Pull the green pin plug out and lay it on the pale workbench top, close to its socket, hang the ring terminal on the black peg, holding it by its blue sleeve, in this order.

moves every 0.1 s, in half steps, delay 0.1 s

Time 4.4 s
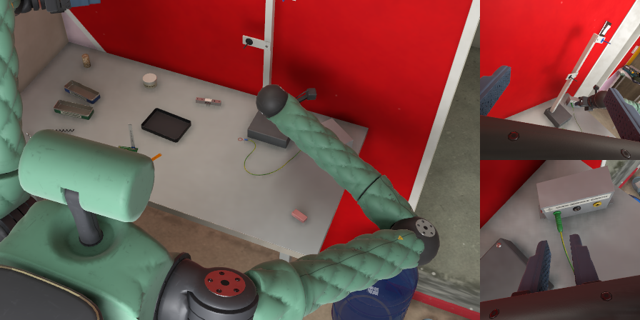C549 R545839578552580531552500414023e595817465 L403742607595507529530480407110e379653500

R532538519e510476497
R532536517e502500498
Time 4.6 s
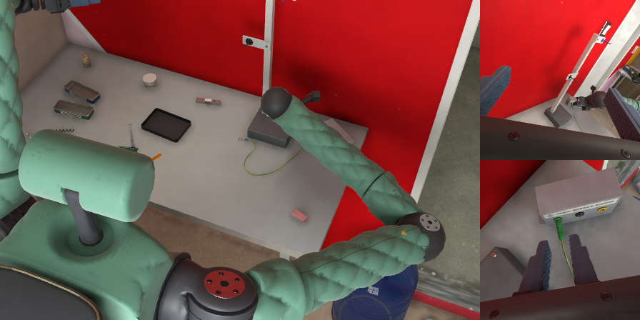C549 R548844580552580531552500414023e597812465 L403742607595507529530480407110e379653500

R523530512500500500500
R515520509
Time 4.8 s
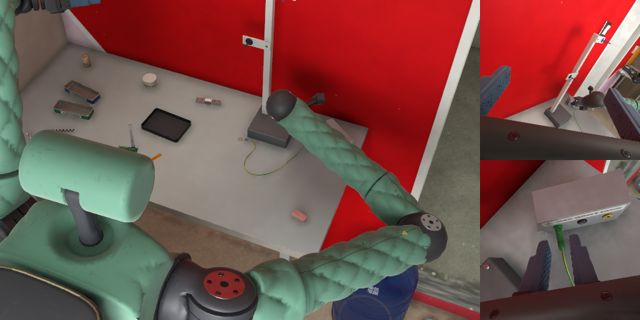C549 R552848582552580531552500414023e598811464 L403742607595507529530480407110e379653500

R507514505
R504508504
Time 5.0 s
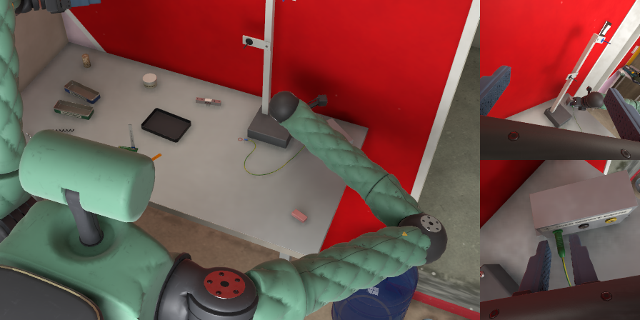C549 R553850583552580531552499414023e598812463 L403742607595507529530480407110e379653500

hold
hold
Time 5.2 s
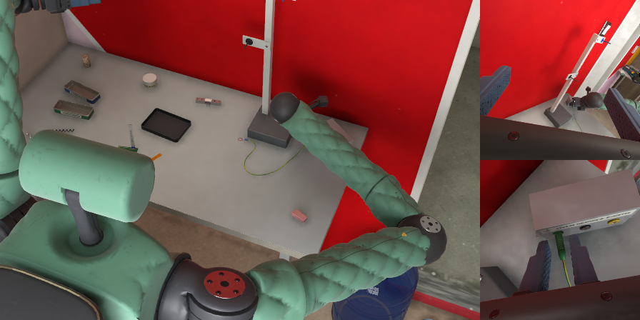C549 R554851583552580531552500414023e598812463 L403742607595507529530480407110e379653500

R498496498502500500477
hold
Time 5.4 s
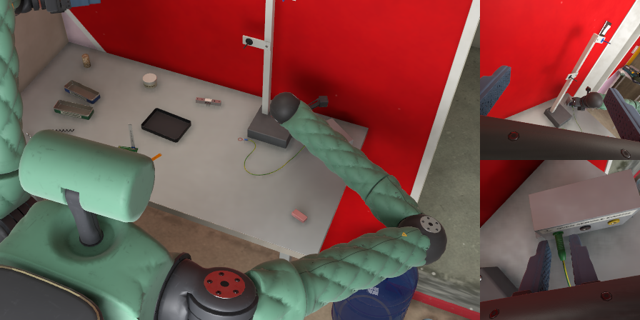C549 R553851583552580531552500414023e598812463 L403742607595507529530480407110e379653500

hold
hold
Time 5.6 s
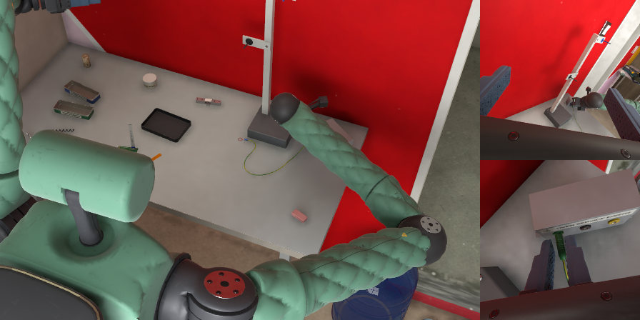C549 R553851583552580531552500414008e598813463 L403742607595507529530480407110e379653500

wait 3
R493496495
R487496491
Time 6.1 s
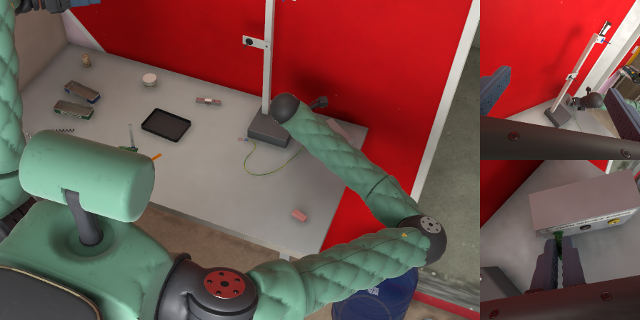C549 R553851583552580531552500414007e598813463 L403742607595507529530480407110e379653500

R476496484
R468498479
